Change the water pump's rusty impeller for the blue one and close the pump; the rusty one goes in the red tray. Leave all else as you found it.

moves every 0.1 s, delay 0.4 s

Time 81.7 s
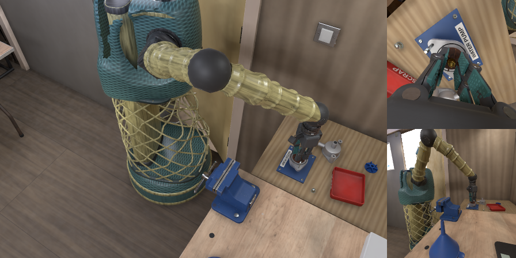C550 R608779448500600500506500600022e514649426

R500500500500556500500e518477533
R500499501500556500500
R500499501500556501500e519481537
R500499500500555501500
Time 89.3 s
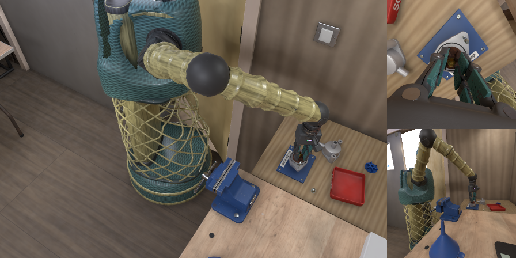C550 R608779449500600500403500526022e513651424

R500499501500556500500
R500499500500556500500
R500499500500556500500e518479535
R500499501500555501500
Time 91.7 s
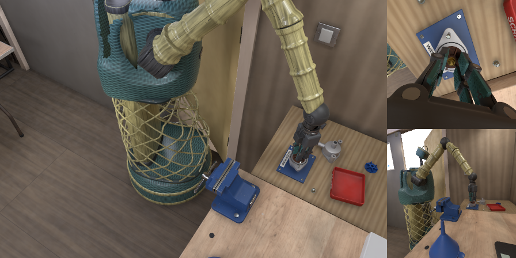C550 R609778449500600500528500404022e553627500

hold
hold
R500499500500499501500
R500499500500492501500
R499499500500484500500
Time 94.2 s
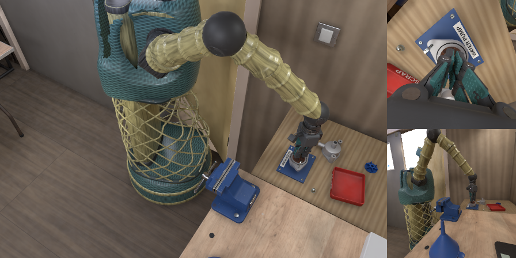C550 R608778449500600500460500592004e520640437

R500499500500445500500
R500499500500444499500
R500499500500446499500e490522481
R500499501500447500500
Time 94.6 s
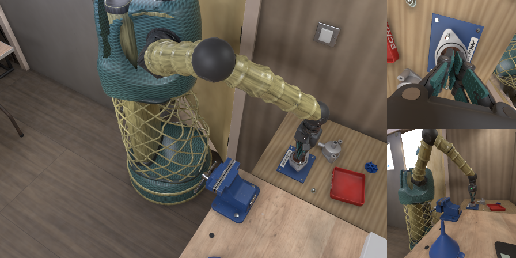C550 R608778448500600500409500542004e513650425

R500499500500447500500e492519486
R500498501500447499500
R500498501500447499500e493517489
R500498501499447500500
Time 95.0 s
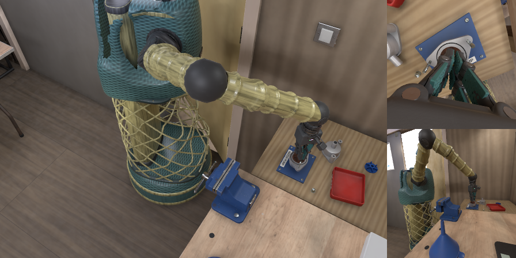C550 R608778448500600500407500462004e509659417

R500497501499447500500e492525485
R500497501500447499500e488543477
R500496500501461499500e489535482
R500496500501482499500e494516492
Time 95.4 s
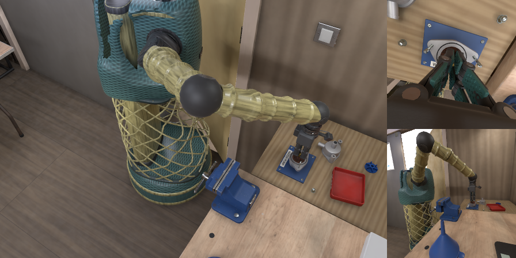C550 R608778448500600500462500407004e507667412

hold
hold
R499499500500500500500
hold
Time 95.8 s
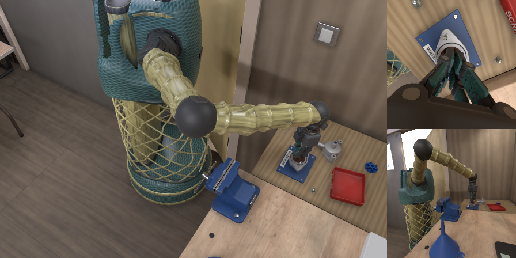C550 R608778448500600501525501403004e503679406

hold
hold
hold
R500498500500502500516
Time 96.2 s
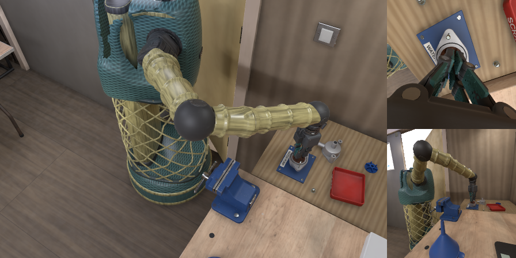C550 R608778448500600501528501404004e503680406

R500497501
R500497501499502500500
R500499502499505500500
R500500502500522500500
R500500501501540500500e501495502
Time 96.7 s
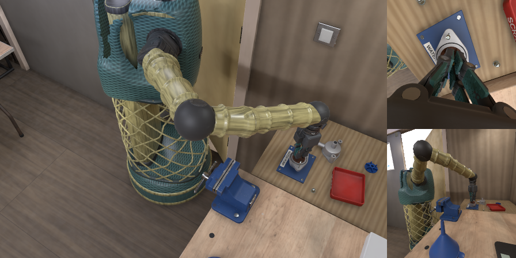C550 R608778448500600501526501404021e503679406

R500500500500549500500
R500501500500552500500e502492504
R500500501500553500500
R500500502501551500500
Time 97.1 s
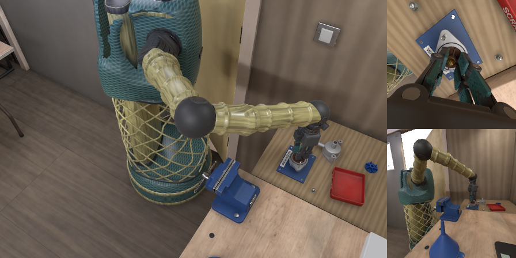C550 R608778448500600500495500400022e503678406

R499500501501545500500e502492504
R500500500500538500500
R500500500500529501500
R500500501500520501500
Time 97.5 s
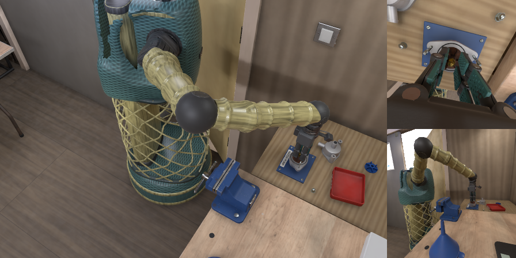C550 R608778449500600500427500432022e504673409

R500500501500510500500e500500500
hold
hold
R500500501500500500500
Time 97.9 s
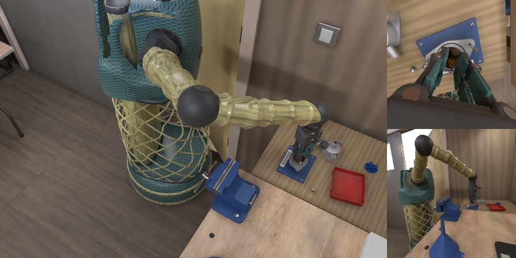C550 R608778448500600500404500471022e506670410

hold
R499499501500500500478
hold
hold
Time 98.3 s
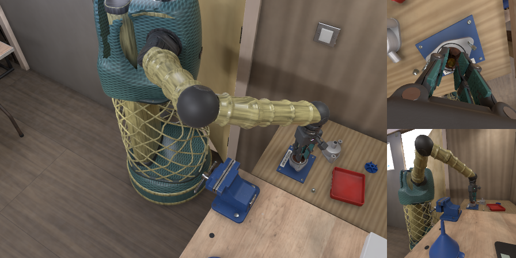C550 R608778448500600500404500474022e505671410

hold
R500499501500498500500
R500499501499487500500
R500499501499475500500
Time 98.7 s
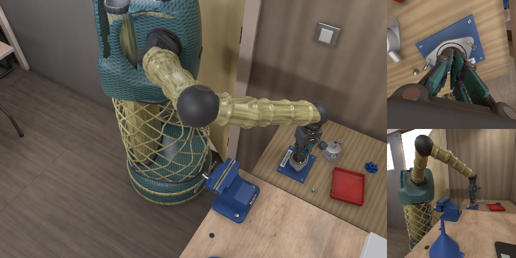C550 R608778448500600500404500474007e505671410

R500499501500465500500e497509495
R500498501500459500500
R500498500500453500500e496511494
R500498501500449500500
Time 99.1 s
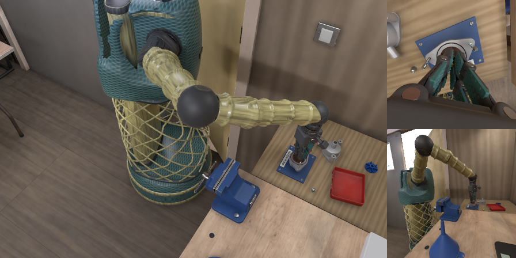C550 R608778448500600500410500456007e505671410

R499499501499448500500e496511494
R500499501499449499500
R500499500500464500500
R500499501500484500500
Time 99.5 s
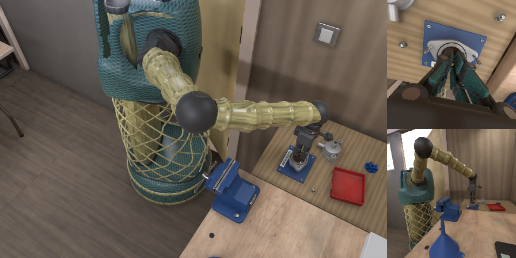C550 R608778449499600500458500409007e504676407

R500499501
hold
hold
hold
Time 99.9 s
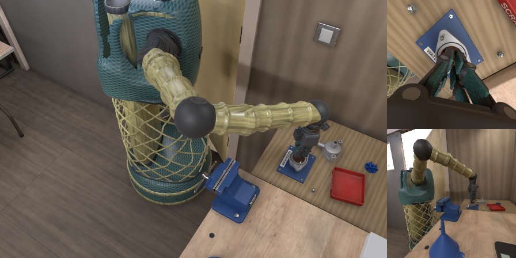C550 R608778449500600500509500400007e503678406

R500484501500506500500
R500467501500512500500e491490501
R500453502500515500500e490485503
R499448503500518501500e490481505
R500450505500517501500e492480506
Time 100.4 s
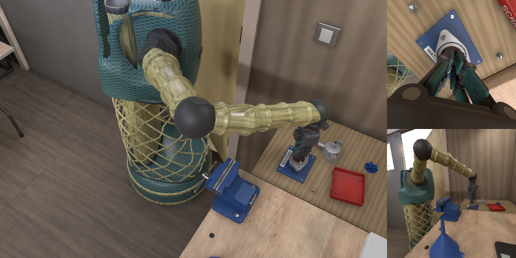C550 R608777449500600500508500400007e502677406

R500458508500515500500
R500476510500511500500
R500495513500508500500
R500515520500510501500
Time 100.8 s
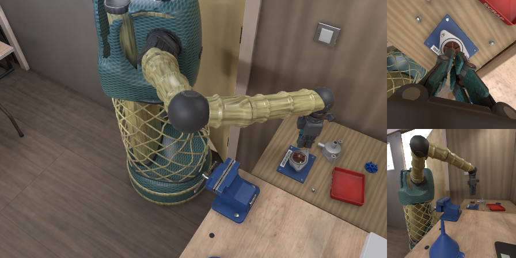C550 R608754450500600500482500402007e498670408

R500529527500514500500
R500538533500517500500e522500507
R499541536501519500500
R498543536501519500500
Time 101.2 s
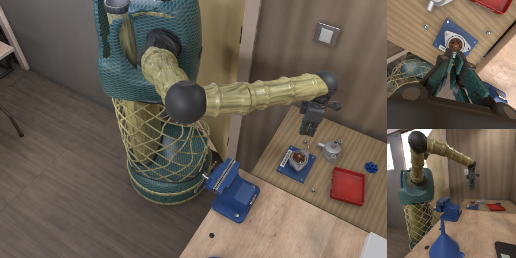C550 R608749454500600500468500405007e500665411

R499543536501519500500
R499543537501520499500e534502515
R499543535500519499500e535505515
R499539527500516500500
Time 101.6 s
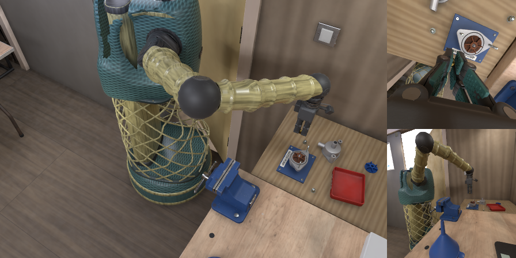C550 R608766468499600500445499417007e511665415

R499533518501512500500
R499523509501507499500
R499513502
R500505500
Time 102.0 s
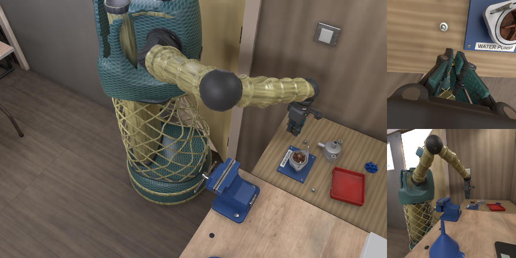C550 R607785483500600499424499435007e526665422

hold
R500500501
hold
hold
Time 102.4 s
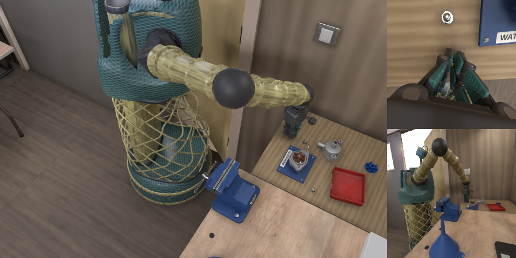C550 R607794486500600500418500442007e530667424

hold
R500500500500500501540
R500500500500501500540
R500499501500501500540
R500497501500501500532
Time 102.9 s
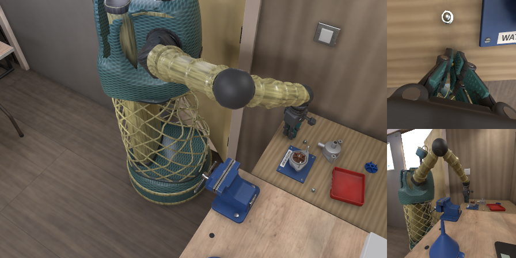C550 R607794486500600500418500442007e530667424

R500486500500503500500e493496498
R500472499500508500500e486489498
R500461493500518500500e480482498
R500458485500528500500e476480498
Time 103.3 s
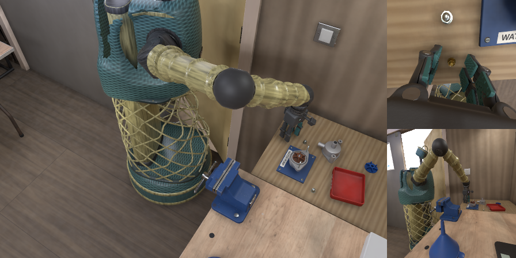C550 R607793486500600500417500444055e530667424

R501463474500533500500e472483495
R501471463500534501500e472489493
R501481454500535501500e474494491
R502489451500535501500e477497491
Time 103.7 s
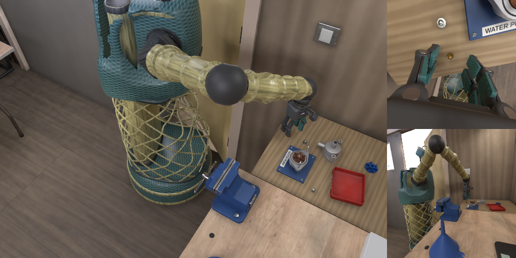C550 R607779483501600500406501466055e522660423

R502495451500534500500e481500492
R501499454499532500500e485501494
R500503466499524501500
R501505480499515500500
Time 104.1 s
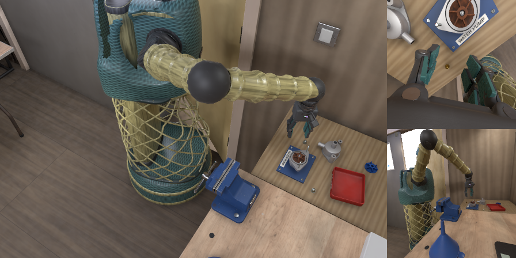C550 R608769464500600501402500518055e510657419

R501504493499507500500
hold
R500500501
R500500500500500500500
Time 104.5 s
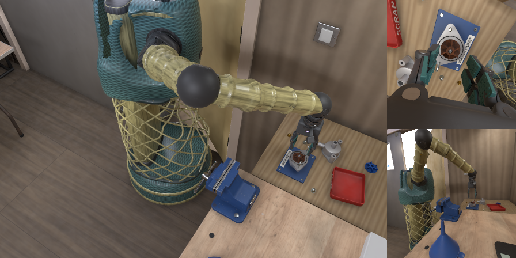C550 R608770449500600500415500552055e505658417

R500501500500499500500
R500509500500494500500
R500517501500489500500
R500521501500490500500
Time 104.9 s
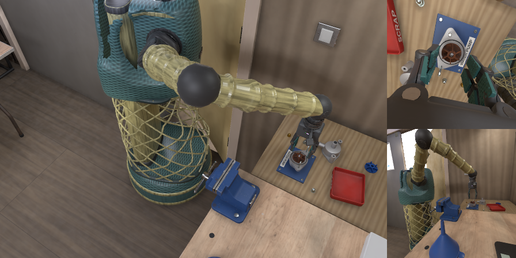C550 R608771448500600500416500554055e506658417

R500519500500494500500
R500515501e505508497
R500510501
R500506501
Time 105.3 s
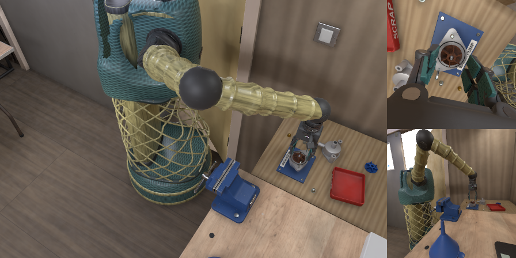C550 R608777448500600500410500544055e508661416

hold
hold
hold
hold
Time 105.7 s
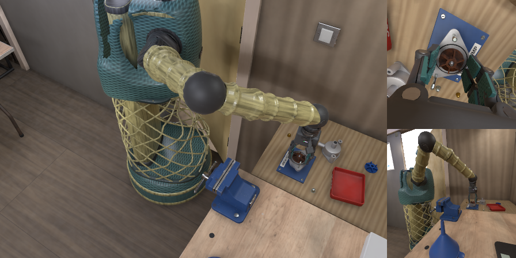C550 R608782448499600500409499542055e510663415

R500500500500500500460
R500500500500500500460
R499499500500500500460
R500499501500500500460
R500498501500500500490
R500488501500500500490
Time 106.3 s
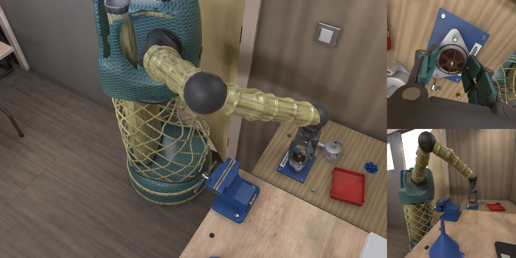C550 R608782448500600500409499542044e510663415

R500477500500500500490
R500472501499499499500
R500473500499498499500e489493500
R506479497498492498500e492498498
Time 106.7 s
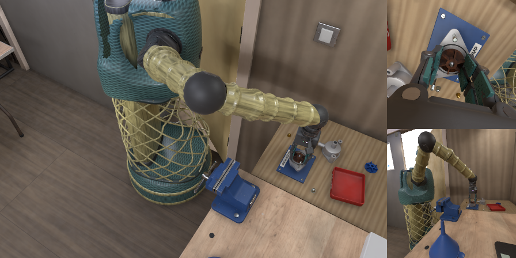C550 R608782448499600500409499542043e509662415

R513487492497485496500
R525497485495475494500
R534504479492466492500
R540509475489461491500e513516497
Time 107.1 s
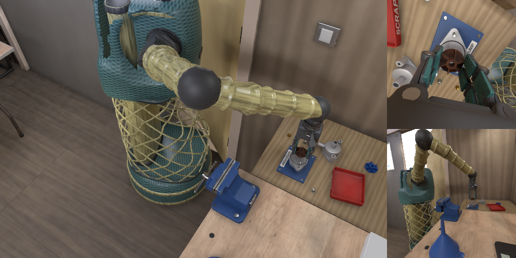C550 R609769448502600499407502537043e505659415

R542513474487459491500e514518496
R542515473485458492500e517517498
R542516474483458493500e518515500
R540518475482460494500e519514502
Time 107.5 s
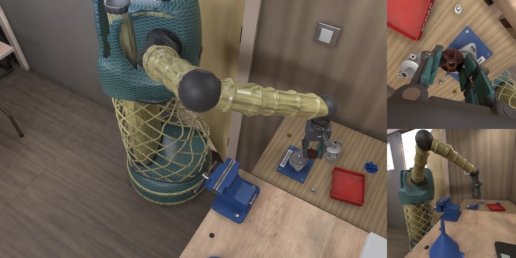C550 R620770441512599493401511498043e509663415

R538518477481463494500e519513503
R528516483484471495500
R517513490489480497500
R507507496494490499500
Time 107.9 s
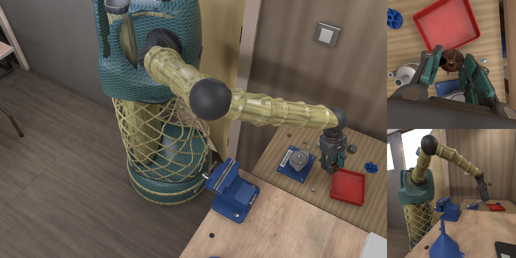C550 R638776429528595484422513438043e517670415

R502502500
hold
hold
hold
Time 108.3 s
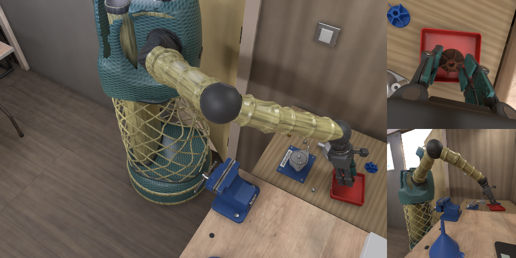C550 R649783422539589479452500412043e522673416

R500502501
R500504501
R500505500
R500505500
R500505501
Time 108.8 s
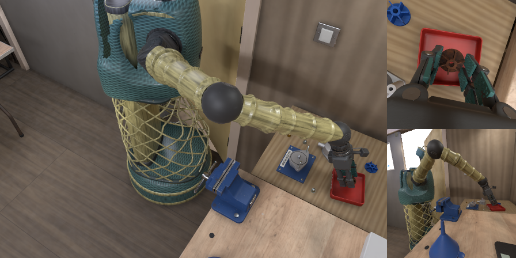C550 R649784422540589478452500412043e522673416

R500505501
R500505501
R499505500
R499505500e499506497
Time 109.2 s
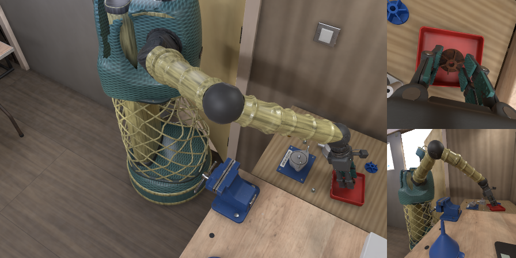C550 R649786422540589478452500412043e523674416

R500505501e499506497
R500506501e501504499
R500505501e501501500
R500504501e501501500
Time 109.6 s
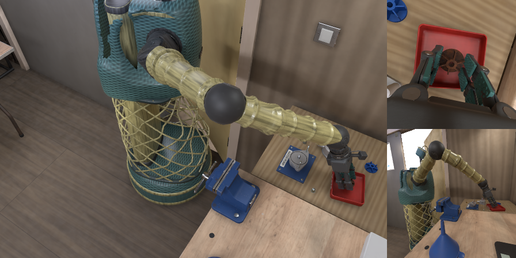C550 R649788422540589478452500412043e524676416

R500499501
hold
hold
hold
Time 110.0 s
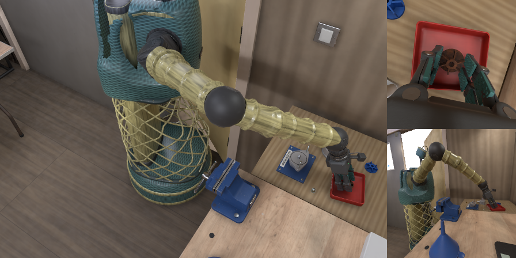C550 R649790422540589478452500412043e524677416

hold
hold
R500499500500500499513
hold
hold
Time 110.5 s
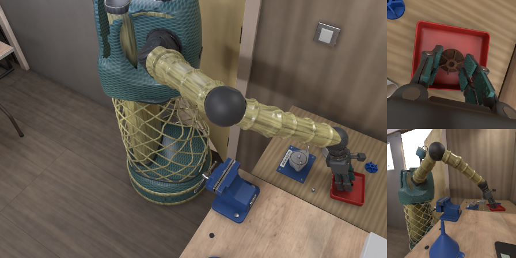C550 R649790422540589478452500412043e524677416

R500497501501501500500
R500486501
R501474501501501501500
R504469504504505503500e498491503
R511473508508511505500e508495507
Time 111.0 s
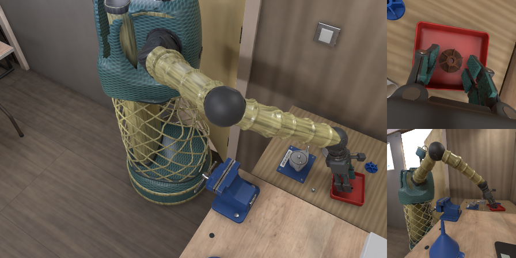C550 R649790422540589478452500412056e524676415

R522482513511517507500e525499515
R532492519512520508500e540505522
R540501524512523509500e553512530
R543508526512525510500e559519536
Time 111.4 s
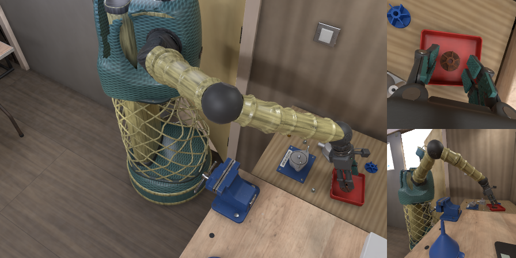C550 R650779423537591481447504415056e524673417

R544512527512526512500e561526541
R542513526510525512500e559532543
R533511521507520509500
R522508514504514506500
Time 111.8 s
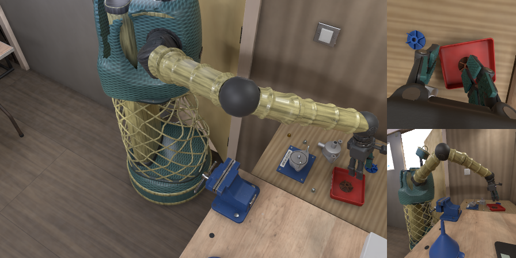C550 R665777432520597489422509438056e545678429

R510503506502507503500
hold
hold
hold
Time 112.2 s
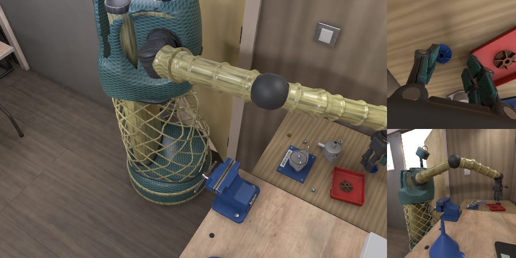C550 R681783442502600499405501468056e565690445

hold
hold
R500499500
hold
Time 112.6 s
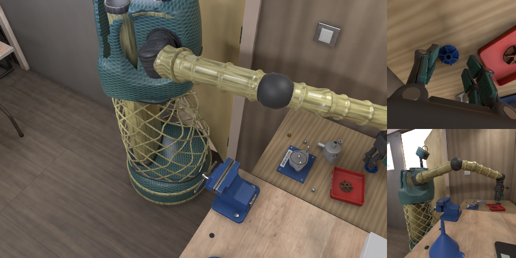C550 R682783443500600501404500471056e566691446

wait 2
R500505502500487500500
R501511504499473500500
R502515505499467500500
R502516505500467500500
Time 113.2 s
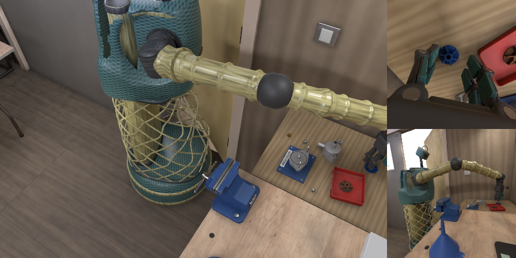C550 R682783443500600500404500471056e566691446

R500517503500478500500
R500515501
R500508501
hold
